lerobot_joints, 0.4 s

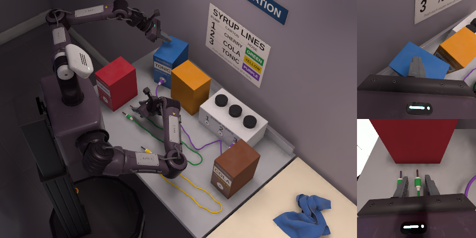R joints 63 13 -82 89 -56 12 -139, 344 186 54, -37 68 -63, 88 48 0, 40. L joints 106 88 -95 108 -49 4 -89, 577 370 250, 71 -29 -64, -38 -92 -1, 0. Torso joints 698. Base. Camera 20 -1035 1704, 24 53 -81, 93 -38 2
{"right_j1.pos": 63.4, "right_j2.pos": 13.4, "right_j3.pos": -82.5, "right_j4.pos": 89.4, "right_j5.pos": -55.7, "right_j6.pos": 12.2, "right_j7.pos": -138.5, "right_grip.pos": 37, "left_j1.pos": 105.7, "left_j2.pos": 88.2, "left_j3.pos": -95.4, "left_j4.pos": 108.3, "left_j5.pos": -49.2, "left_j6.pos": 4.0, "left_j7.pos": -89.2, "left_grip.pos": 0, "t1.pos": 698.4, "forward.pos": 0.0, "left.pos": 0.0, "turn_left.pos": 0.0}

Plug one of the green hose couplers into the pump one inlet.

{"right_j1.pos": 61.6, "right_j2.pos": 11.6, "right_j3.pos": -84.9, "right_j4.pos": 85.8, "right_j5.pos": -53.3, "right_j6.pos": 12.2, "right_j7.pos": -141.8, "right_grip.pos": 37, "left_j1.pos": 105.7, "left_j2.pos": 88.2, "left_j3.pos": -95.4, "left_j4.pos": 108.4, "left_j5.pos": -49.2, "left_j6.pos": 4.0, "left_j7.pos": -89.1, "left_grip.pos": 0, "t1.pos": 698.4, "forward.pos": 0.0, "left.pos": 0.0, "turn_left.pos": 0.0}
